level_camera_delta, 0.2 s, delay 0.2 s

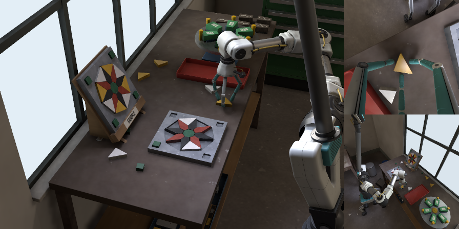R 223 1155 1594, 0 100 0, -96 0 -27, 50, tips 0 -32 199, 27 16 200, -27 16 200. Base. Camera 1974, -1 61 79, 100 1 0

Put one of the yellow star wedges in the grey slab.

R500500500500500500482t500509500i491495500m509495500 B500500500
